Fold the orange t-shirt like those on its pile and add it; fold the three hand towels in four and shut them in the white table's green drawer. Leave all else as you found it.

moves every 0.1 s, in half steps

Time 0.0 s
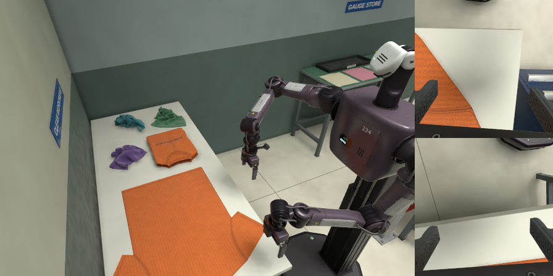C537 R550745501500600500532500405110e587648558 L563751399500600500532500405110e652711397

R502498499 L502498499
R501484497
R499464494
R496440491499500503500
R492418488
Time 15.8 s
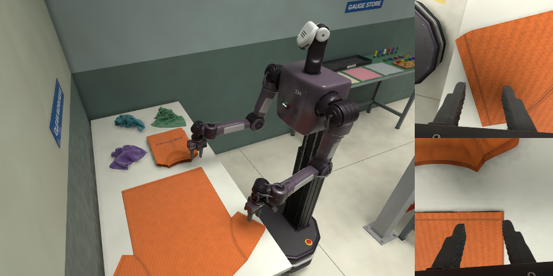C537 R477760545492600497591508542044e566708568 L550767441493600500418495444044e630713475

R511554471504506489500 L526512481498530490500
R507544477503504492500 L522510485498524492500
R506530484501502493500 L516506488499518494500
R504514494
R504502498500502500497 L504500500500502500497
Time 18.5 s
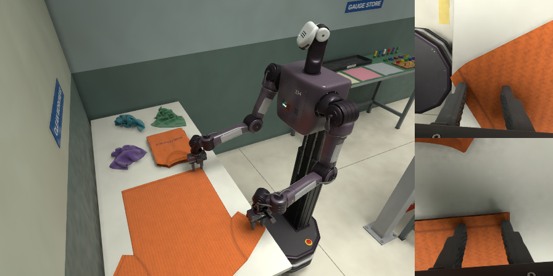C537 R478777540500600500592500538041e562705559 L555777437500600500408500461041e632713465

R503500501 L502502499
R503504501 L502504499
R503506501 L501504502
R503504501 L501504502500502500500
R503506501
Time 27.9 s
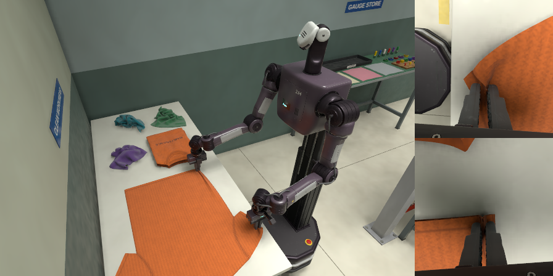C537 R478778540500600500592500539005e562705559 L555778436500600500408500462009e632713464

hold
hold
R504506503502500499490
hold
R504504503 L504502503500500500490
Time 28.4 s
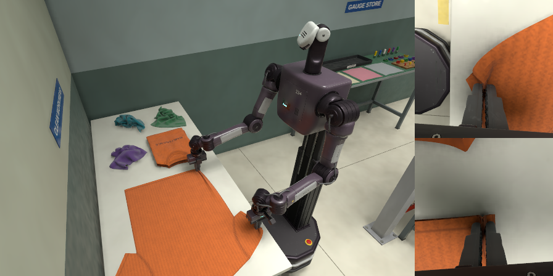C537 R478778540500600500592500539005e562705559 L555778436500600500408500461003e632712463

hold
R504506503 L504504503
hold
hold
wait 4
R510498507 L510496507
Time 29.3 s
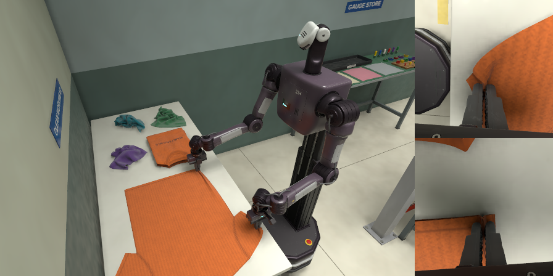C537 R478778540500600500592500539004e562705559 L555778436500600500408499461003e632712463

R520490510 L518488509501502497500
R534488517 L532480516
R546488523 L544478519
R554492526 L552482522
R555496523499500498500 L552486522
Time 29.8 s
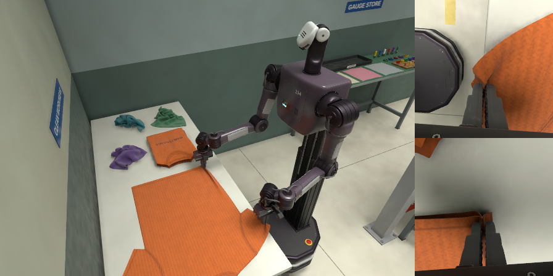C537 R489776545500600500592500539004e572710565 L565773441500600500407500462003e637713474

R554498521 L551490520
R552498522 L551492520e538492538
R552500522 L552492522e542490538
R554498521 L552492522
R555498523 L552492522
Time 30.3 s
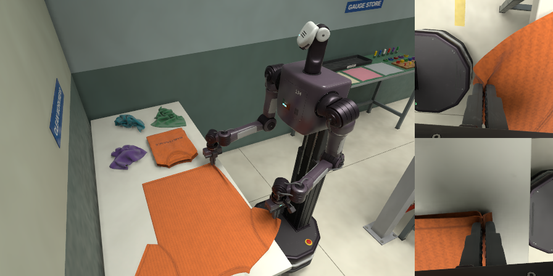C537 R503775550500600500592500539004e585713572 L579771446500600500407500462003e648711485

R553500524 L550492523
R552500522500500500500 L550492523e544482528
R552500522 L551492520e548478526
R555498523 L552492522e547478520
R552498522 L550492521e546476514
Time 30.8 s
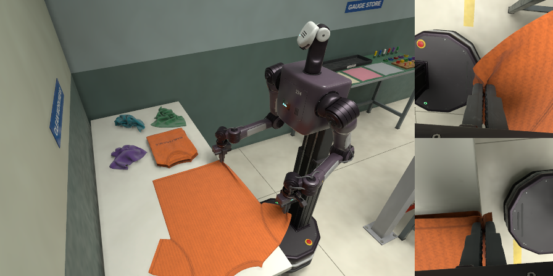C537 R516775556500600500592500539004e599713578 L591769452501600500408501462003e661706492

R541500516 L541494516e537480509
R530500512 L530496512e527484505
R517500508 L515498508e512492503
R505500502 Le501498502
hold
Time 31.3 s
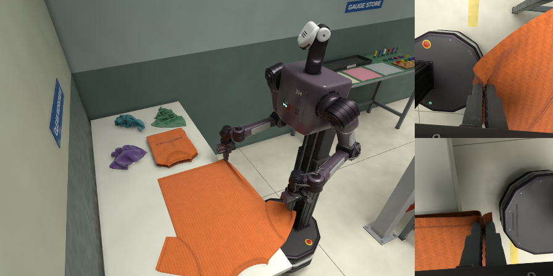C537 R523775559500600500592500539004e606712580 L598768455501600500407501462003e668702493

hold
hold
hold
L504500500
hold
L502500499
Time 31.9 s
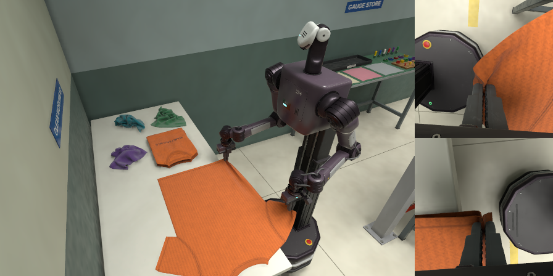C537 R523775559500600500592500539004e606712580 L598768455501600500407501462003e668702492

L502500499
hold
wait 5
Le506494504
Le512490507
Le517486508
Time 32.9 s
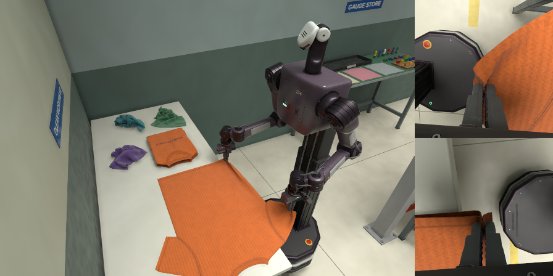C537 R523775559500600500592500539004e606711580 L598768454501600500407501462003e669701494

Le519486507
Le518486505
hold
Le516488501
Le517486503
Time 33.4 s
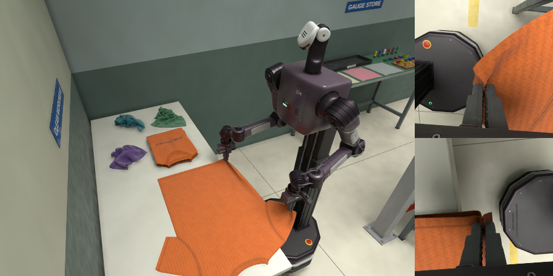C537 R523775559500600500592500539004e606712580 L598768454501600500407501462003e673699495

Le520484504
Le524482504
L501496502e527480505
R500494500 L497484499499500503500e526478508
R497488499 L495468498498500505500e517484508
R495480498 L483454492495500509500e503496505
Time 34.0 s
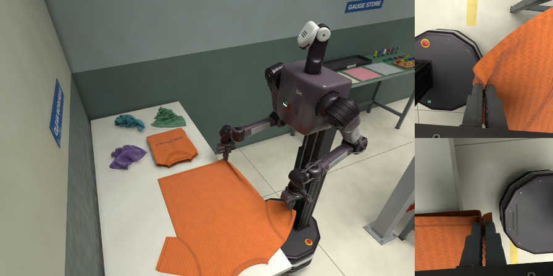C537 R523774558500600500592500539004e605711581 L597765454499600500407499462003e676696497

R492478497 L474444488495500509500e491504509
R489476496 L469442486496500511500e484508508
R487478495 L465444486496500511500e482510504
R487480495 L459446484494500511500
R486482493 L456452481494498511500
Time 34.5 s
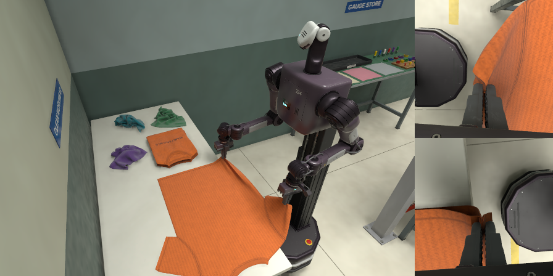C537 R519768557500600500592500539004e600712585 L587749450489599495408488462003e672698498

R485484492501500497500e461504512 L450458479496498511500
R483488492504502494500e451502514 L447464476497500508500
R481490491505500491500 L444470475
R481492491504500489500 L444474475499500503500
R481492491504500489500 L442478476499500503500
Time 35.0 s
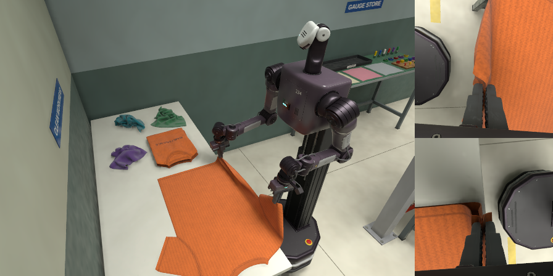C537 R514765555507600503592493538004e588712588 L572740444483598493409482462003e658707491

R482492491504500489500 L442480476499500503500
R481494493504500489500 L442484474499500503500
R481496493504500489500 L442490474499500503500
R482498491506500489500 L442498476500500500500
R483500492506500489500 L444504475502500495500
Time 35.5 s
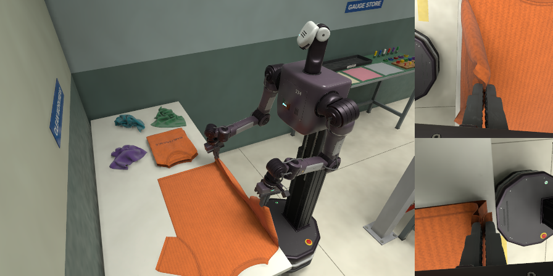C537 R509764553516599506591483538004e577711585 L557737437482598493410480462003e641712482

R483502492505500487500 L444514475503500492500
R483504492505500487500 L448522478503500492500
R484506494506500489500 L450528479503500492500
R487506495506500489500 L450530479503500492500
R487506495506500489500 L453532480503500492500
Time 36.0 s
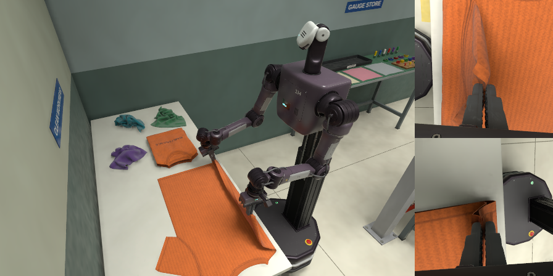C537 R503766550529595512588469536004e567709579 L540744430491600496408490462003e624712471

R486508493504500489500 L453534480504500494500
R486508493504500489500 L455538479502500495500
R488508493504500489500 L456540481502500495500
R489510494503500492500 L458542482
R489510496503500492500 L461544483502500499500
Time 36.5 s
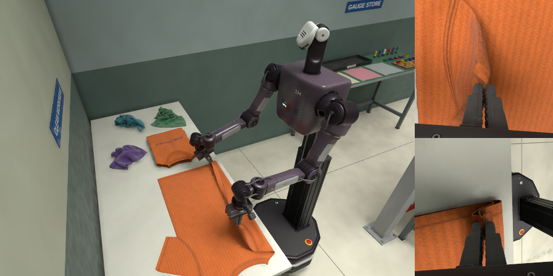C537 R499769549538591516584459535004e559706572 L527755425497600499408497461003e611709463

R489510496503500492500 L464546484
R489512496504500494500 L464548484499500498500
R489512496504500494500 L466552485
R491510495504500494500 L472550487501500497500
R496508495502500495500 L478540490
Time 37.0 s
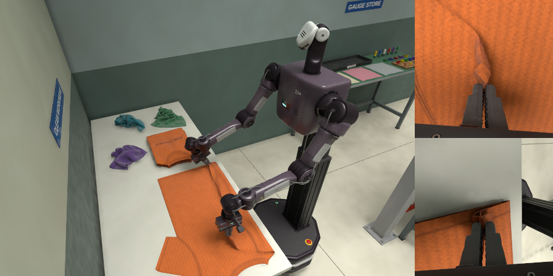C537 R495773547545587519581452533004e552701566 L517770421500600500408500461003e600703456

R499506498 L486526493
L496512497
R504498503500500500500
hold
hold
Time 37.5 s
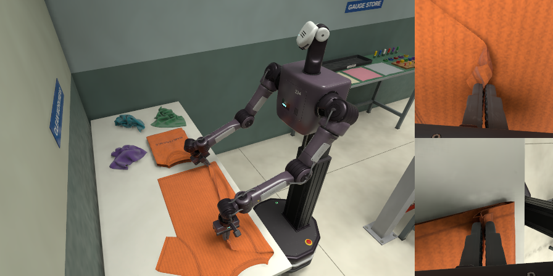C537 R495774547546587519580450533004e550700564 L515774420499600500408499461003e597701455

hold
hold
L501496502
R503496501 L499496503
hold
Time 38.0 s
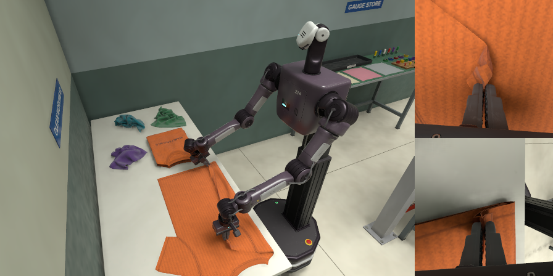C537 R495774547546587519580450533004e550700564 L514773420499600500408499461003e597700455

hold
R503498501500500500517 L502498499500500500517
R496496500 L498498496
R489494496501498502530 L493498494500500500531
R486492493498498505500 L488496493498500501500
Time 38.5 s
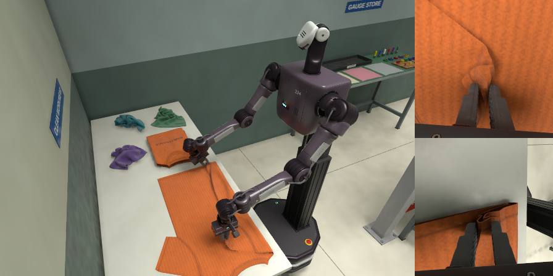C537 R493773546545587519581451534024e549699564 L513773419499600500408499461020e595699454

R486492493497500508527 L486496493497500504532
R487490495495502509500 L487494495496500506500
R489490496497500508500 L489496496498500505500
R496494497498500505500 L494496496
hold
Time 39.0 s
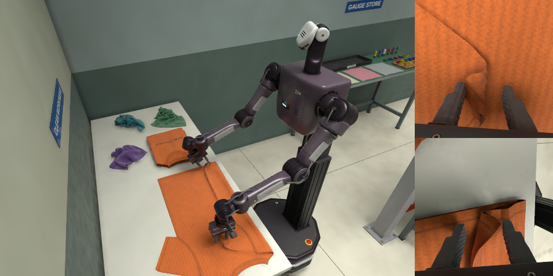C537 R490771545539591516584457535044e550700564 L509773417496600498408496461044e593697453

R503498501
hold
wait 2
L504498503
L505498502
hold
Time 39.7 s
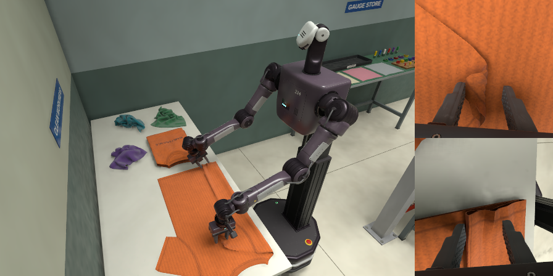C537 R490771545539590516584457535044e550700564 L510773417496600498408496461044e594698453

hold
hold
R495498498500500504500 L493498499497500504500
R486500493497500508500 L484498494496500506500
R477500489494500511500 L473496489497500508500
R469500486492500517500 L464496484496500511500
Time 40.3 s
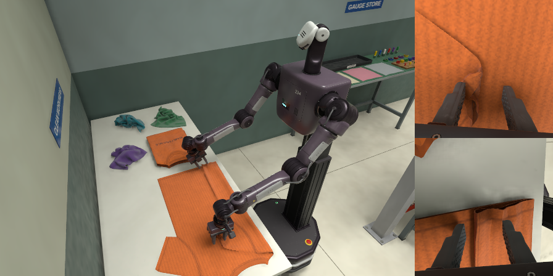C537 R486772543535593514586462535044e549699563 L506773416492600497408492462044e591696452

R462498485492500521500 L459496484495500513500
R462498485490500522503 L461496483493500514503
R461494483491500524500 L466490485492502517500
R464488484491500524500 L473484489492502517500
R470476488491498519500 L480474494495500513500
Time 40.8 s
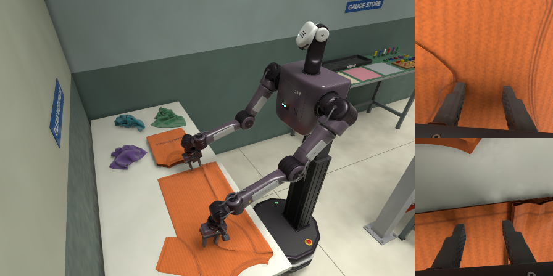C537 R475771539515599507591484538045e551700561 L495772411479597491410477463045e587692450

R476466491493498514500e496496491 L487462495496500511500
R481460493494500511500 L492458497496500511500
R486458493496500511500 L494458496497500508500
R491458495498500510500 L496456497496500506500e502504508
R491458495497500508500 L497456499496500506500
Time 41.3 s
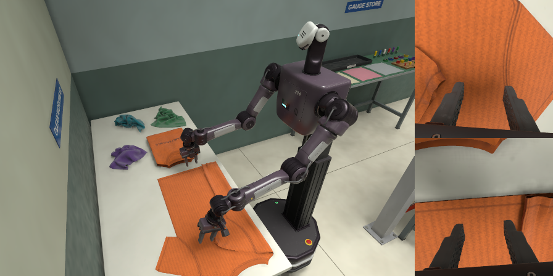C537 R470761536503600502592496539047e552701561 L491761410471595487412468464047e591695452

R493466499498500505500 L499466503498500505500
R496476500497502504500 L501474502500500504500
R500488500 L501486502
R502496499500500500500
hold
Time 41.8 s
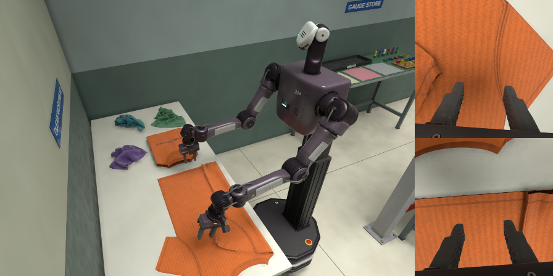C537 R468756536500600500592500538047e552701562 L491755410468594487413466464047e592697453

hold
hold
B504500500
B510500500
B517499500
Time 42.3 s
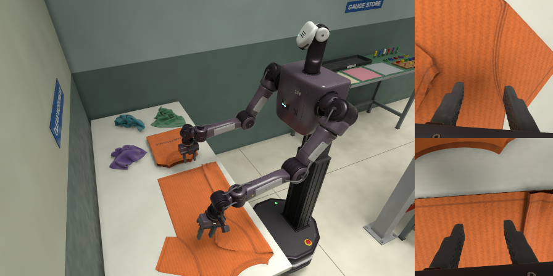C537 R467755535500600500592500538047e550701562 L490755410468594487413465464047e590697452

B524498500
B530498499
B535498499
B539498499
B542497500
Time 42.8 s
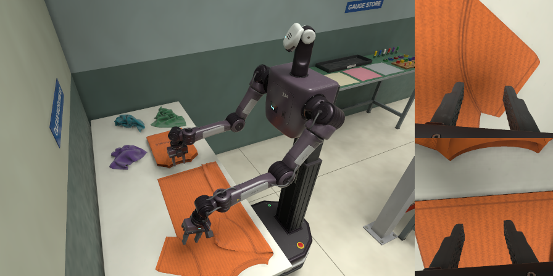C537 R450756530500600500592500538047e534701556 L473755404468594487413466465047e574696446

L504498500 B544497500
B545497499
B545497499
B543498499
B541498500
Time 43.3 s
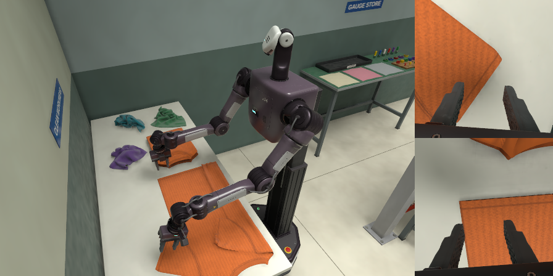C537 R427756522500600500592499538047e511701548 L449756396468594487413466465047e551697438

R505496502 B537498500
B532498500
B526498499
B520499499
B513499500
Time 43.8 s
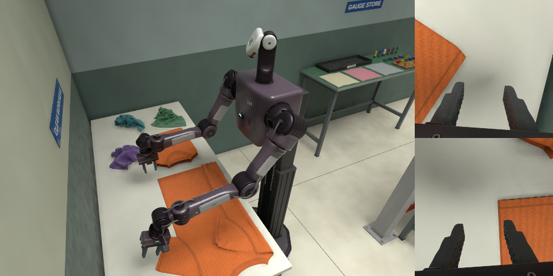C537 R411756517500600500593499538047e496701543 L433756391468594487413466465047e536697433

B506500500
hold
hold
hold
hold
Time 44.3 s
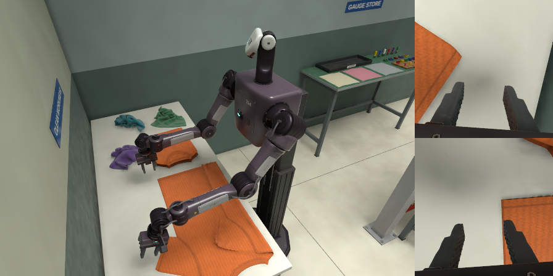C537 R411755516500600500593500538047e495701543 L433755390468594487413465465047e534697432

hold
hold
hold
hold
hold
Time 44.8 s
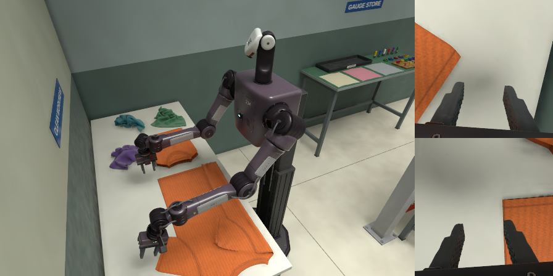C537 R410756516500600500593500538047e494701542 L432755390468594487413466465047e534697432

R512508503 L511508504501500497500
R523520507500500500497 L520520504503500492497
R536532510 L529532506507500486500
R544540513 L537538509507498481500
R546544514 L540544510508498479500
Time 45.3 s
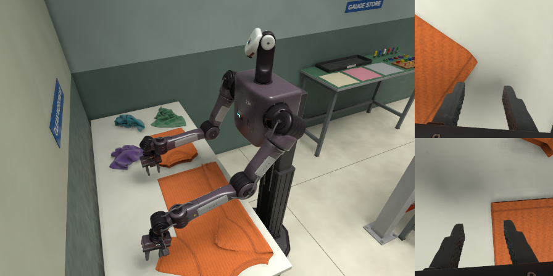C537 R417762518500600500593500538047e501705544 L438762392477597491410476463044e533696432

R546544514 L539546508510500475500
R538548511498498501500 L532546507510500475500
R531548510 L526546508508500479500
R521540508 L519536507506500484500
R514530507 L513526505504498489497
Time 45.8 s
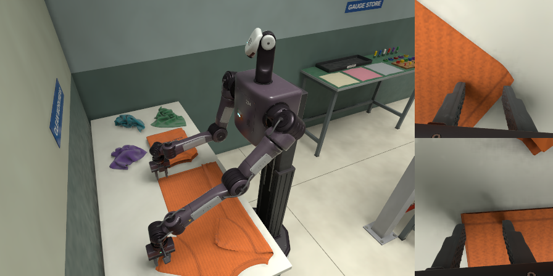C537 R426775521500600500592500539044e511709544 L445775393498600499408498462044e524685427

R508516503500500500497 L511512506
R504504503
hold
hold
hold
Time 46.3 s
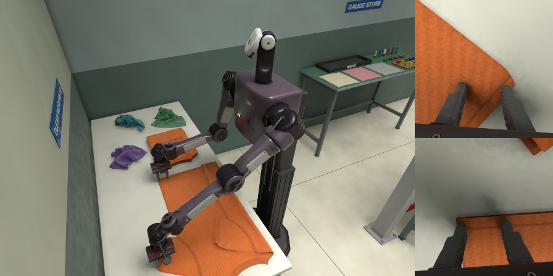C537 R427777521500600500592500539041e512709543 L445778394500600500408500461041e519680426

hold
hold
hold
R503500501
R503502501 L511496504
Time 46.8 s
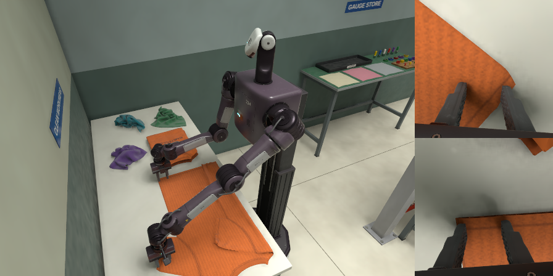C537 R427778521500600500592500539041e512709543 L445778394500600500408500461041e519680426

R503502501 L511498504
hold
hold
hold
hold
L506496504
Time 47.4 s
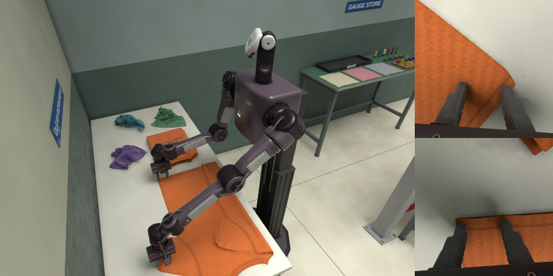C537 R427778521500600500592500539041e512709543 L446778394500600500408500461041e520681426

hold
L505496502e477468498
Le473464495
Le484478494
L507496501e493492499
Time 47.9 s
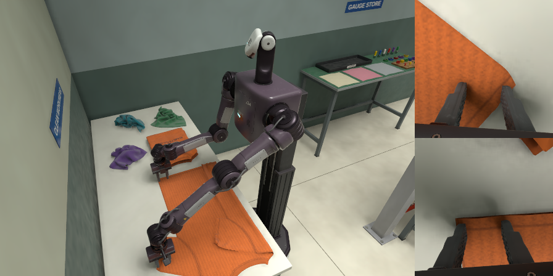C537 R427778521500600500592500539041e512709543 L445778393500600500408500461041e516674425

Le494500505
L509496505
hold
Re494506501 Le500514509
hold
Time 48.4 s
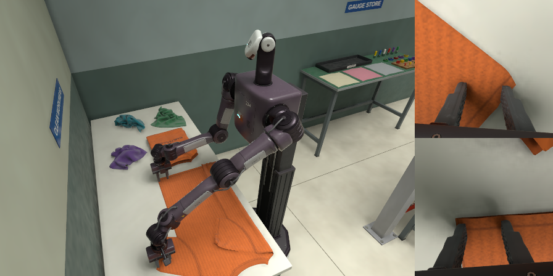C537 R427778521500600500592500539041e512711544 L445778393499600500408499461041e514673426

Re494508501 Le498512505
hold
Re493508499 Le499510503
hold
Re494510501 Le499510503
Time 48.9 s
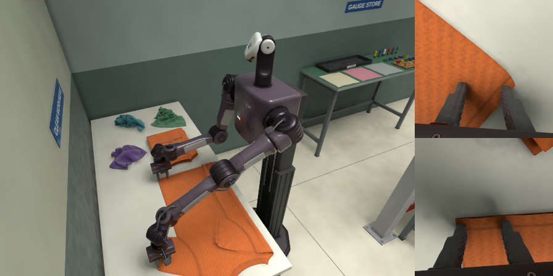C537 R427778521500600500592500539041e512713545 L445778394500600500408500461041e513674427

hold
Re494510501 Le499510503
hold
Re494510501 Le498508501
hold
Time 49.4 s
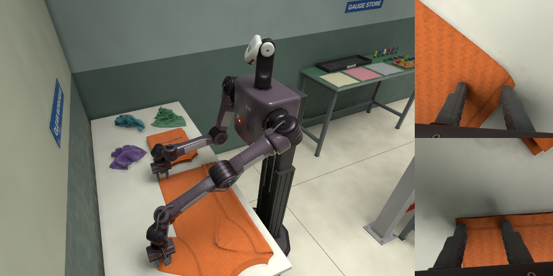C537 R427778521500600500592500539041e511716546 L445778394499600500408499461041e512676428

Re494510501 Le498508501
hold
Re494510501 Le498508501
hold
Re494508501 Le498508501
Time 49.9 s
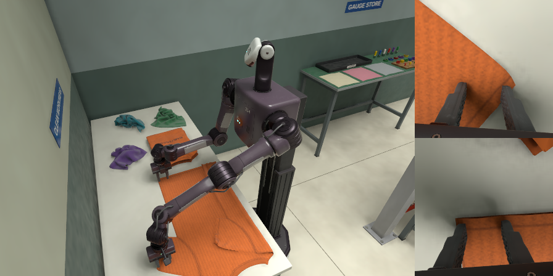C537 R427778521500600500592500539041e511719547 L445778394500600500408499461041e512677428

L508496503
Re493508499 Le498508501
hold
Re494508501 Le497506499
hold
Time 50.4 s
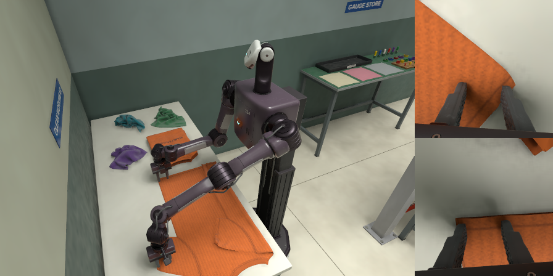C537 R427778521500600500592500539041e511721548 L445778394500600499408499461041e511678428

Re493508499 L506496504502500499500e497506499
hold
L507496501
Re495504498 Le500504500
hold
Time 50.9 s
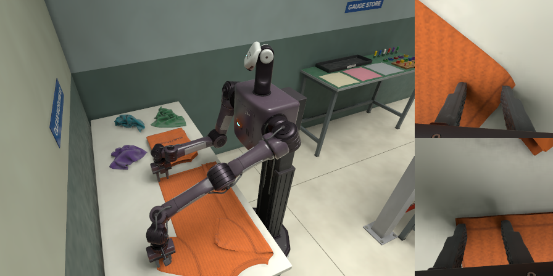C537 R427778521500600500592500539041e511723549 L445778394500600500408500461041e511679428

hold
Re494504496 Le499502498
hold
hold
hold
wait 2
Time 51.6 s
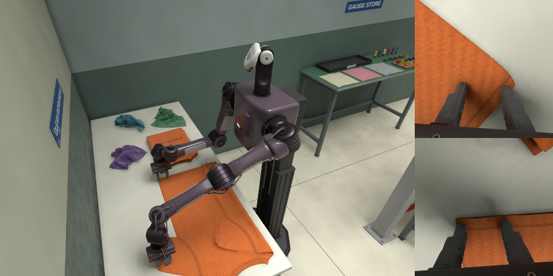C537 R427778521500600500592500539041e510724549 L445778394500600500408500461041e510679428

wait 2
R502502499 L506498504
R502504499 L506500504
R503504501 L508502503
hold
R503506501 L506502504
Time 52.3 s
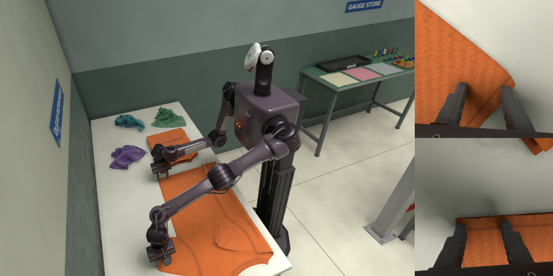C537 R427778521500600500592500539041e510724549 L445778394500600500408500461041e511680428

hold
R503504501 L508504503
hold
L508502503
hold
hold
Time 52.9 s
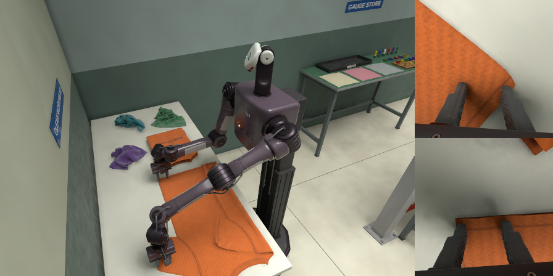C537 R427778521500600500592500539041e510724549 L445778394500600500408500461041e511680428

R503504501500500500495 L508502503500500500495
hold
hold
L508502503499500498497
R503504501500500500497 L508502503499500498490
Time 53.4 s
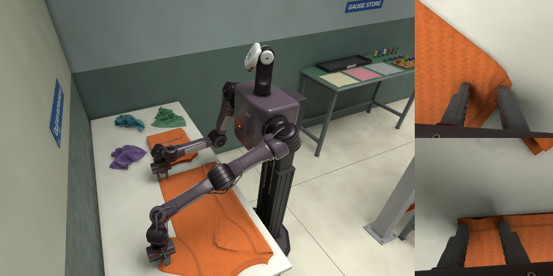C537 R427778521500600500592500539036e510724549 L445778393500600500408500461034e511680428

hold
L506504504500500500509
hold
hold
L508502503
